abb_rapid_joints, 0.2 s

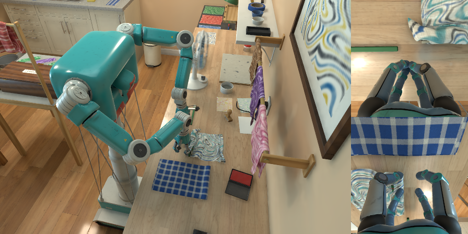R joints 49 19 -62 83 51 -89 -71, 423 -69 972, 0 1 -100, -71 70 0, 39, tips 0 -27 124, 26 0 123, 0 26 123, -27 0 123. L joints 83 31 -119 102 -120 46 60, 397 144 956, 18 0 -98, 71 -69 13, 0, tips 0 6 124, 8 0 125, 0 -6 125, -8 0 125. Torso joints 676. Base. Camera 582 -909 2011, -16 71 -69, 98 22 -1
T_ROB_R: MoveAbsJ [48.6,18.6,-61.5,82.8,51.1,-88.9,-70.6], vmax, fine, tool0;
T_ROB_R: g_MoveTo 39.2;
T_ROB_R: Set_thumb [0.0,-26.5,123.6];
T_ROB_R: Set_index [26.4,0.0,123.0];
T_ROB_R: Set_middle [0.0,26.0,123.0];
T_ROB_R: Set_ring [-26.7,0.0,123.3];
T_ROB_L: MoveAbsJ [83.1,31.3,-119.1,102.1,-120.0,46.3,60.3], vmax, fine, tool0;
T_ROB_L: g_MoveTo 0.0;
T_ROB_L: Set_thumb [0.0,5.6,123.9];
T_ROB_L: Set_index [7.9,0.0,124.9];
T_ROB_L: Set_middle [0.0,-6.3,124.8];
T_ROB_L: Set_ring [-7.7,0.0,125.4];
Set_torso [675.8];
Set_base [0.0,0.0,0.0];

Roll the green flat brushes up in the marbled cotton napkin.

T_ROB_R: g_MoveTo 38.9;
T_ROB_R: Set_index [26.7,0.0,123.1];
T_ROB_R: Set_middle [0.0,26.4,123.1];
T_ROB_R: Set_ring [-27.0,0.0,123.4];
T_ROB_L: MoveAbsJ [83.2,31.4,-119.1,102.0,-119.7,46.2,60.0], vmax, fine, tool0;
T_ROB_L: Set_thumb [0.0,-0.1,121.3];
T_ROB_L: Set_index [-0.3,0.0,120.5];
T_ROB_L: Set_middle [0.0,2.5,120.0];
T_ROB_L: Set_ring [1.2,0.0,121.2];
Set_base [0.2,0.0,0.0];
